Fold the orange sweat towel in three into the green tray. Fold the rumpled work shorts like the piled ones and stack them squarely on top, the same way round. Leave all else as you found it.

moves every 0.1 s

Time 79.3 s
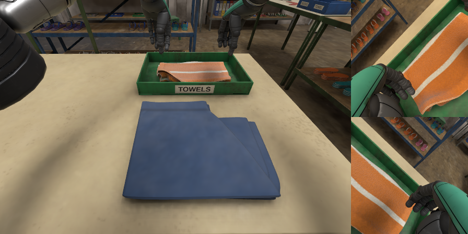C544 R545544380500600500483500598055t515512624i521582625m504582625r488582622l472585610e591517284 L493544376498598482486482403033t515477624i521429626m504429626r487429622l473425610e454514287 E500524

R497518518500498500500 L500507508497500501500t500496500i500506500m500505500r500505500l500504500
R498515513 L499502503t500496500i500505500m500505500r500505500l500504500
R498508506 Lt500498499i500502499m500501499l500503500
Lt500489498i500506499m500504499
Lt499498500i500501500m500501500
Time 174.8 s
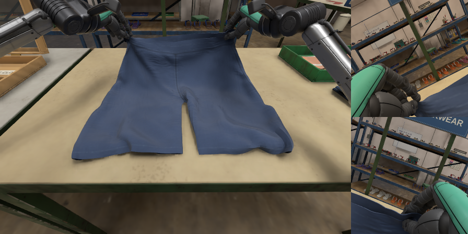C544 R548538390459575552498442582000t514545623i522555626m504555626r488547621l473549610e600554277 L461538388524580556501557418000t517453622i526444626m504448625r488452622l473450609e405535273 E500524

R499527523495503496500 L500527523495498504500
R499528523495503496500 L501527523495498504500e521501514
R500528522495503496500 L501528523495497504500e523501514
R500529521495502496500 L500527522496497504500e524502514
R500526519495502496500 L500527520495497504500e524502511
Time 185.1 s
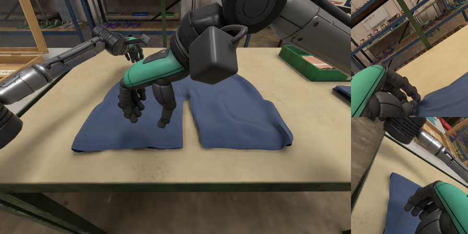C544 R492550302490600503404490525038t515520624i521573625m504573625r487574622l472575609e598534282 L463568409509591541501541409000t517453622i526445626m504448625r488452622l473450609e430538287 E500524

hold
hold
hold
L501499499
L502499499 B501502500
L504499498 B501504500
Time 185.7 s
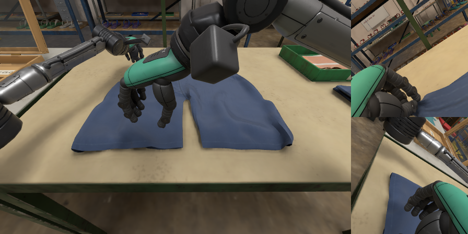C544 R492550302490599503404490525038t515520624i521573625m504573625r487574622l472575609e599533282 L463568409509591541501541409000t517453622i526445626m504448625r488452622l473450609e430538287 E500524

L506500498 B502506500
L507501498 B502507500
L509499497 B503509500
L510500496 B503510500
L511499495 B504512500
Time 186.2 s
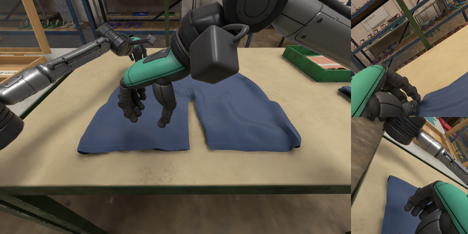C544 R493550302490599503404490525038t515520624i521573625m504573625r487574622l472575609e599533281 L468568407509591541501541409000t517453622i526445626m504448625r488452622l473450609e431538287 E500524

L513500495 B504513500
L514499495 B505514500
L515500495 B505515500
L516499495e504497501 B505516501
L517500495 B505517500
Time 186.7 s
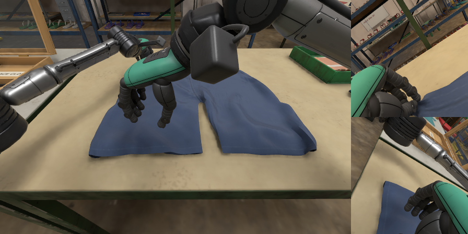C544 R492550302490599503404490525038t515520624i521573625m504573625r487574622l472575609e600533281 L475569405509591541501541409000t517453622i526445626m504448625r488452622l473450609e433539287 E500524

L516498494 B505517500
L517500494 B505517500
L517500494 B505516501
L517500494 B505516500
L516500494 B505516500
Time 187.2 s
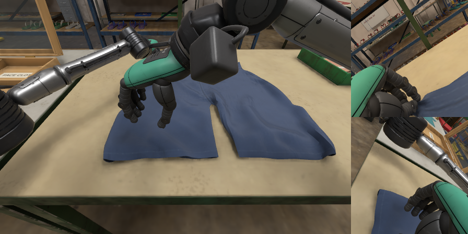C544 R492550302490599503404490525038t515520624i521573625m504573625r487574622l472575609e599533281 L484569403509591541501541409000t517453622i526445626m504448625r488452622l473450609e435539288 E500524

L515500495 B505516500
L513499495 B505514500
L513499496 B504513500
L512499496 B504511500
L511499496 B503510500
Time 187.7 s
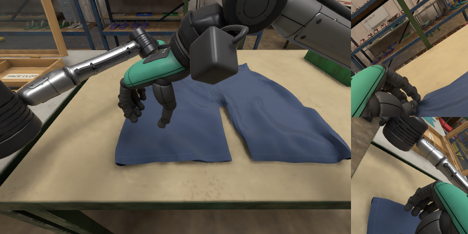C544 R493550302490599503404490525038t515520624i521573625m504573625r487574622l472575609e599533282 L490569401509591541501541409000t517453622i526445626m504448625r488452622l473450609e437539288 E500524

L508499496 B503509500
L507500498 B502508500
L505499498 B502505500
B501503500
L502499499
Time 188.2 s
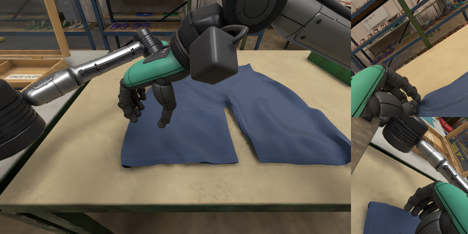C544 R492550302490599503404490525038t515520624i521573625m504573625r487574622l472575609e599533282 L493569400509591541501541409000t517453622i526445626m504448625r488452622l473450609e439539289 E500524

hold
hold
R496502498500498499500
R490506496500496498500
R483512492499493497500
R478517491499491497500
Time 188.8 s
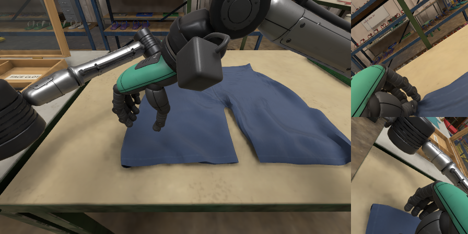C544 R489552300492600502402492520038t515520624i521573625m504573625r487574622l472575609e595534284 L493569400509591541501541409000t517453622i526445626m504448625r488452622l473450609e439539289 E500524

R478523490499489496500
R480527491500489496500
R485530493500491496500
R489530494500493497500
R494525496500495498500
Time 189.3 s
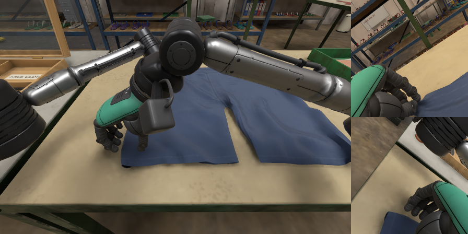C544 R481566296499600500400499503038t515520624i521573625m504573625r487574622l472575609e586539287 L493569400509591541501541409000t517453622i526445626m504448625r488452622l473450609e439539289 E500524

R496517498500497499500e498505500
R498509499
L500499499
hold
hold
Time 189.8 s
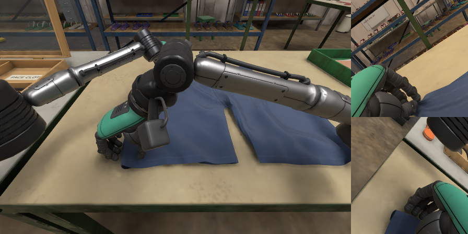C544 R479571296500600500400500501038t515520624i521573625m504573625r487574622l472575609e585541288 L493569400509591541501541409000t517453622i526445626m504448625r488452622l473450609e439539289 E500524

hold
R500500499
R500501499
R500503499
R501504500
R500504500
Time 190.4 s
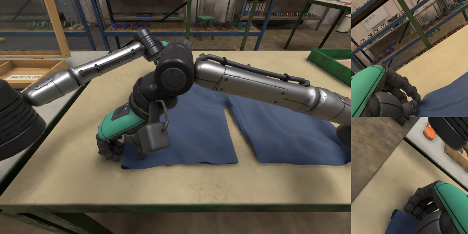C544 R480572296500600500400500501038t515520624i521573625m504573625r487574622l472575609e585541287 L493569400509591541501541409000t517453622i526445626m504448625r488452622l473450609e439539289 E500524

R500503500
R500503500
hold
R500503500
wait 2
Rt500504500i500498500m500499500r500496499l500496500
Rt501514498i500493499m500496499r500494499l500495500
Rt502523494i499488497m500494498r500495500l500495500
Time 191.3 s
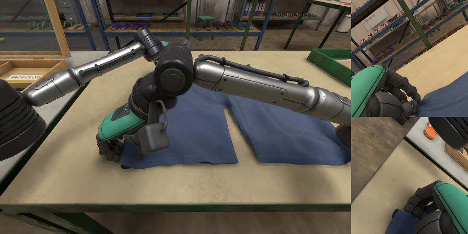C544 R479572296501600500400501501033t515524624i521571625m504572625r487570621l472572609e585541288 L493569400509591541501541409000t517453622i526445626m504448625r488452622l473450609e439539289 E500524

Rt502522493i499489497m500493498r500496500l500496500
Rt502517494i500490498m500493499r500496500l501496500
Rt501506499i500496500r500496500l501496500
R500500499t500499502i500499501r500496500l500496500
R500502499t500496503m500499501r500496500l500496500
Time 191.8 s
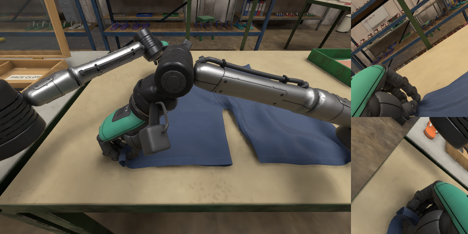C544 R480573296500600500400500501004t516543619i521560623m504563623r487565622l473566609e585542287 L493569400509591541501541409000t517453622i526445626m504448625r488452622l473450609e439539289 E500524

Rt499494503i500500501r500496500l500496500
R500503500t499493503i500501501r500496500
Rt499493503l500497500
Rt500493503r500497500
R501503500t500493502i500501500r500499500l500499500
R501503500t500490503i500502501m500501501r500503500l500503500
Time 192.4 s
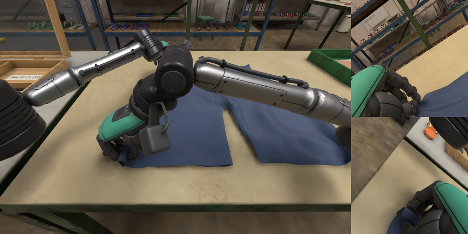C544 R479573296500600500400500501007t516540622i521562625m504563624r487559622l473560609e585542288 L493569400509591541501541409000t517453622i526445626m504448625r488452622l473450609e439539289 E500524

Rt499488503i500504501m500502501r500506500l500507500
Rt499488503m500503501r500507500l500507500
R501503500t499488502i501503500m500502500
Rt500488503
Rt500488502
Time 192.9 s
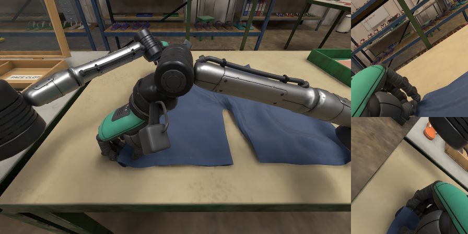C544 R479572296500600500400500501019t515532623i521566625m504566625r487566622l472568609e585542288 L493569400509591541501541409000t517453622i526445626m504448625r488452622l473450609e439539289 E500524

R501503500t500489502
Rt500500501i499498500m500499500r500494500l500495500
Rt501512497i499493498m500497499l500494500
R500503500t503523493i499488497m500494498
Rt503526491i500488496m501493498r500497500
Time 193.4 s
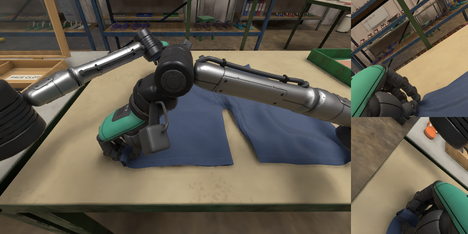C544 R479573296500600500400500501003t516542621i521558624m504562624r487561622l472562609e585541287 L493569400509591541501541409000t517453622i526445626m504448625r488452622l473450609e439539289 E500524

Rt503521491i500489496m501494498l500499500
Ri500489496m500494498r500497500l500498500
R500502500t502515493i499489496l500497500
Rt501512495i499490497m500496499r500497499
Rt501508497i499492498m500497500l500498500
R500503500t500505499i500494499m500498500
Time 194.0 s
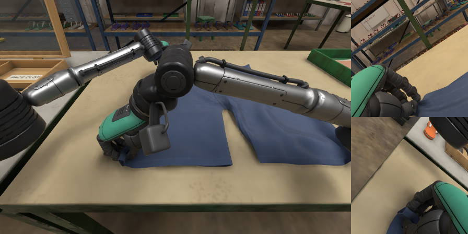C544 R479573296500600500400500501000t516544621i521559625m504559624r487557621l472558609e585542288 L493569400509591541501541409000t517453622i526445626m504448625r488452622l473450609e439539289 E500524

Rt501512495i500490497m500495499r500498500l500499500
Ri500489497l500499500
Rt502519491i499486495m501493498r500498500l500498500
Rt503521490i499485494m501493497
R501503499i499484494m501492497r501498500
Rt503522489l500499500
Rr500498500
R500503500i497483493r500498499l500499500
Rt502523488m500491496
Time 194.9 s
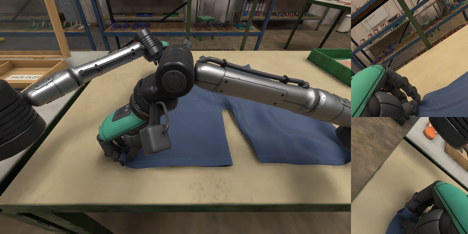C544 R479573296500600500400500501000t517544621i522559625m505558625r487555622l472556609e585542287 L493569400509591541501541409000t517453622i526445626m504448625r488452622l473450609e439539289 E500524

Rt502523489
hold
Ri500482493r500498500
R500503500l500499500
R500502500
R500501500500500500500t503523488 L500499500
R501498500 L500498500
R501493500500499501500 L501496500
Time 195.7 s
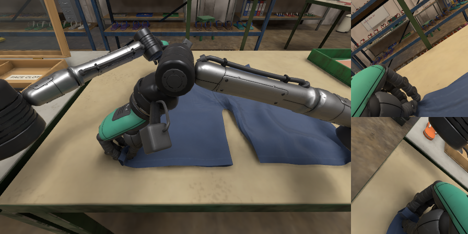C544 R480572296500600500400500501000t516545622i520559626m504558625r487553622l472554609e585542287 L493568400509591541501541409000t517453622i526445626m504448625r488452622l473450609e439539289 E500524

R501488500500499502500 L501495500501501500500
R502483500 L501493499
R503479499500500502500 L501492499501501500500
R504476500500499503500 L502490499501502500500
R506473500500499504500 L503489499
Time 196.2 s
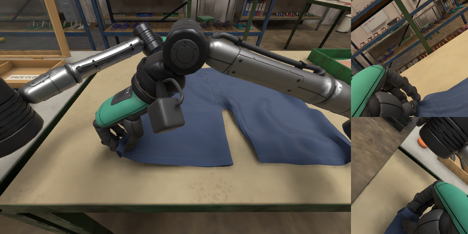C544 R481562296495600500400495499000t516545622i520560626m504558625r487553622l472554609e587540287 L494564400510590542499542409000t517453622i526445626m504448625r488452622l473450609e438538289 E500524

R508472500500499504500 L504488499501502500500
R509471499500499503500 L505487499
R509471500500499504500 L505487499501502500500
R510471501500499505500 L505487499501502500500
R512473500499499505500e511494496 L506488499501503500500
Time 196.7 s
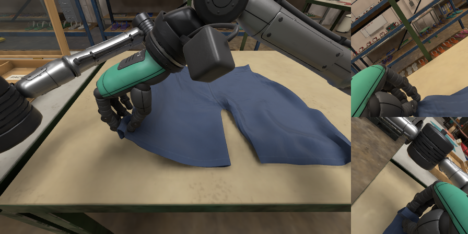C544 R485548296488599500401488497000t516545622i520560626m504558625r487553622l472554609e590537286 L496558399511590543496544410000t517453622i526445626m504448625r488452622l473450609e439536289 E500524

R513474499499499506500e512494495 L507487498501503501500
R515474500500499506500 L507487498501503501500
R516474500500499507500 L508486498502503501500
R518475499500499506500 L509488498
R520476499499499506500 L510488498501503501500
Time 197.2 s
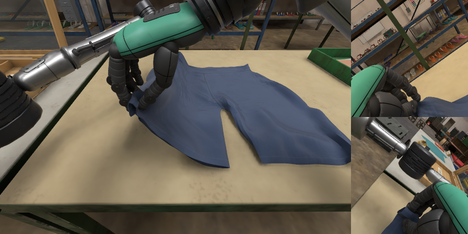C544 R493535296477597499403477496000t516545622i520560626m504558625r487553622l472554609e597535282 L501552399512589544492545411000t517453622i526445626m504448625r488452622l473450609e440533289 E500524

R522476500499499506500 L510488499501503501500
R523477500499499507500 L510488499501503501500
R523478500500499506500m500491496 L511488498501502501500
R522480500500499506500 L511488497501502500500
R521482500500500505500 L510490498501502500500
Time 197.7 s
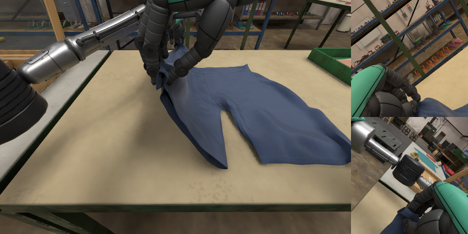C544 R504524296466594498406466494000t516545622i520560626m503558625r487553622l472554609e605536278 L506546398513588545487547413000t517453622i526445626m504448625r488452622l473450609e444531290 E500524

R519485500499500504500i500481492e513499490 L508491499501502500500e504493500
R516488499499499503500 L507492499501502501500
R513490499500499503500 L506493498
R509493500 L505496498501501500500
R506496500500500501500 L503497499
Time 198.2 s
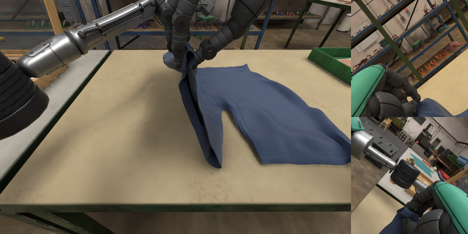C544 R511519296462592498408462494000t517545622i522560626m503557625r487553622l472554609e609536274 L509543398513588546484548414000t517453622i526445626m504448625r488452622l473450609e446528290 E500524

R503497500 L501498500
hold
hold
R500500499
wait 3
B500499500
B501493500
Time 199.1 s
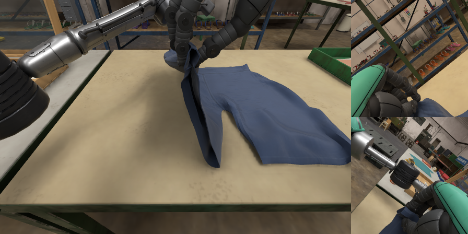C544 R511518296462592497408462494000t517545621i522560626m503557625r487553622l472554609e610536274 L509543398514588546484548414000t517453622i526445626m504448625r488452622l473450609e446528290 E500524

B501480500
B502465500
R506500500500500501500 B503452500
B505442500
B505436500
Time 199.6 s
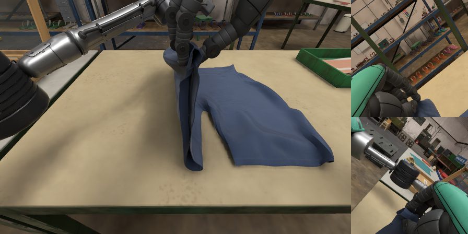C544 R512518296462592497408462494000t517545621i522560626m503557625r487553622l472554609e610537274 L510542398514588546484548414000t517453622i526445626m504448625r488452622l473450609e446528290 E500524

B505434501
B504437500
B504443500
B503453500
B503465500
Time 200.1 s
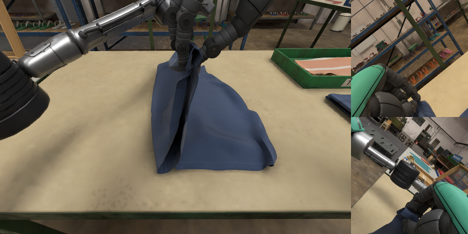C544 R511519296461592497408461494000t517545621i522560626m503557625r487553622l472554609e609537273 L509543398513588546484548414000t517453622i526445626m504448625r488452622l473450609e445528290 E500524

B502480500
hold
hold
R496499499
hold
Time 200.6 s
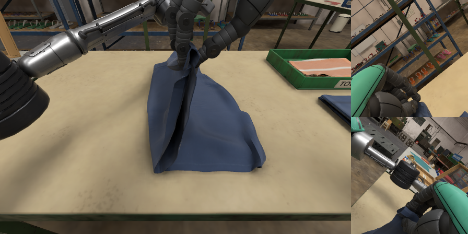C544 R511518296462592497408462494000t517545621i522560626m503557625r487553622l472554609e611537274 L509542398514588546485548414000t517453622i526445626m504448625r488452622l473450609e446528290 E500524

hold
hold
hold
hold
hold
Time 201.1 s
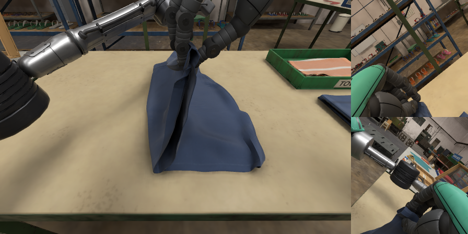C544 R511518296461592497408461494000t517545621i522560626m503557625r487553622l472554609e610537274 L509543398514588546484548414000t517453622i526445626m504448625r488452622l473450609e446528290 E500524

hold
hold
hold
hold
hold
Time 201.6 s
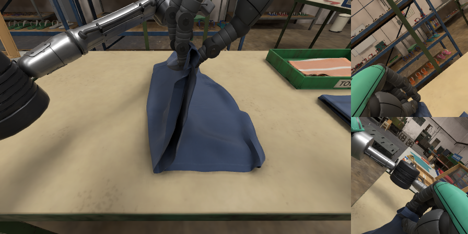C544 R511518296461592497408461494000t517545621i522560626m503557625r487553622l472554609e610537273 L509543398514588546484548414000t517453622i526445626m504448625r488452622l473450609e446528290 E500524

hold
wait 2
R502501499 L501499499
R505502499 L502500499
R509503499500501499500 L504501499
R512505499 L506502500500501501500
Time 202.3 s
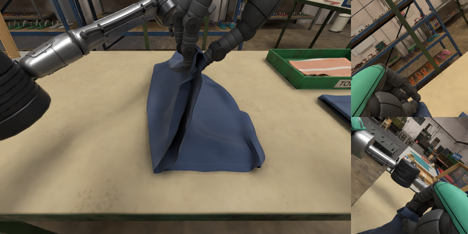C544 R513519296462592498408462494000t517545621i522560626m503557625r487553622l472554609e611537272 L510543398514588546484548414000t517453622i526445626m504448625r488452622l473450609e446528290 E500524

R515507498500501499500 L507503500
R518509498500501499500 L507504499
R520511498500501498500 L508505499
R521513499500502498500 L509505499501501501500
R521514498500502498500 L509506499
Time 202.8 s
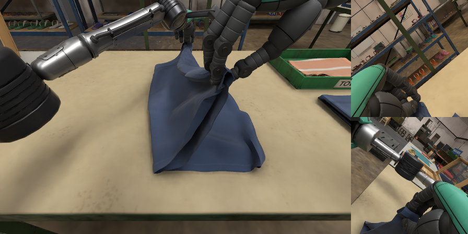C544 R523525296464593499407464497000t517545621i522560626m503557625r487553622l472554609e618540265 L515545398513588546482548414000t517453622i526445626m504448625r488452622l473450609e449529290 E500524

R520515498500502498500 L508506499500501501500
R517516498500501498500 L507506499500501501500
R515517499500501498500 L507506500500502501500
R513518498500501497500e512500481 L506507500
R512518498500502497500 L506507500
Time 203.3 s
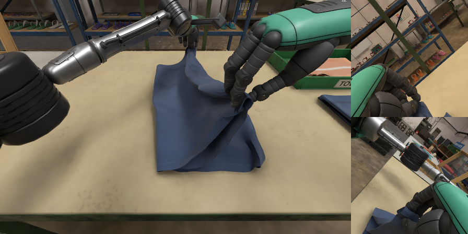C544 R532534295468595500405468499000t517545621i522560626m503557625r487553622l472554609e624542256 L518549398513588546480548414000t517453622i526445626m504448625r488452622l473450609e452531290 E500524

R510519498500502497500 L505507499501501501500
R509521498500502498500 L504508499
R508523498500502498500 L504509499
R507524498500502498500 L504509499500501501500
R506524498500502497500 L504508499
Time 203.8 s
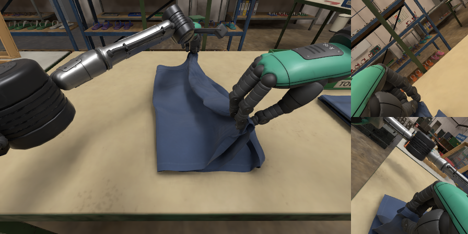C544 R536546295471596501404471503000t517545621i522560626m503557625r487553622l472554609e629542247 L520554397512588546477548415000t517453622i526445626m504448625r488452622l473450609e454533290 E500524

R506524498500501497500 L503508500500501501500
R506525498500501497500 L502509500501501501500
R506525498500502498500 L502510499
R507524498500502498500 L502510499500501501500
R508524498500502499500 L503510500500501501500
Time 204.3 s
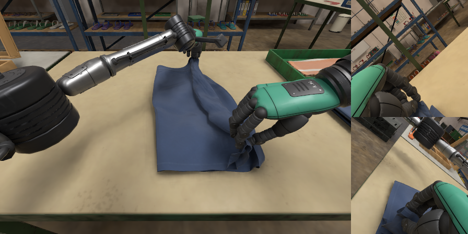C544 R539558294475597501403475505000t517545622i522560626m503557625r487553622l472554609e632542240 L521559397511588546475548416000t517453622i526445626m504448625r488452622l473450609e454535290 E500524

R509525498500502499500 L503510500
R510526499500503500500 L503511500501501501500
R511520499500503501500 L502511499
R513514498500503503500 L502510499
R516507498501503505500 L502508500500500501500
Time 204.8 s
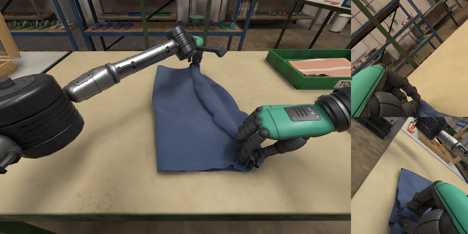C544 R545569294473596503404473510000t517545621i522560626m503556625r487553622l472554609e634537230 L523564397511588547474548416000t517453622i526445626m504448625r488452622l473450609e455537290 E500524

R519505499501503507500 L503507500
R522503499501503507500 L503506500
R522502499501502506500 L502505500
R519501499501502505500r500499500 L501504500
R516501499500502505500 L501503499
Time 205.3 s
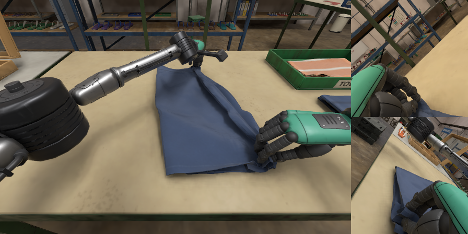C544 R554570294463593506408463513000t517545621i522560626m503556625r487553622l472554609e635526219 L524567398510588547473548416000t517453622i526445626m504448625r488452622l473450609e457539290 E500524

R513500500 L501502499
R510500500500501502500 L501501500
hold
hold
hold
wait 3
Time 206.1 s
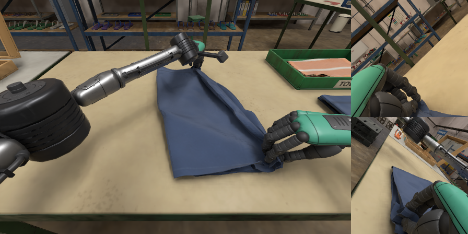C544 R557570294460591506410460514000t517545621i522560626m503556625r487553622l472554609e635523216 L524568397510588547473548416000t517453622i526445626m504448625r488452622l473450609e458539290 E500524

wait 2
R501499500t502520490i498482493m501493497r500500499 L500499499t502478488i494518492m501506496l500499500
R501499501t500509496i499489496m501497498r500503500l500504500 L501499498t500490495i494511495m501501498r499495500l499495500
Rt499494502i499498499m501503500r500507500l500507500 Lt498506501i494499499m500495500r500490500l499490501
Rt499489503i500500499m500503501l500507500 L500499499500501500500t498510503i494497500m500496501r500493500l500494500
R501499501t498481503i500506500m500509501r500508499l500508500 L500498499t499517503i497493500m500492501r501493499l500493500
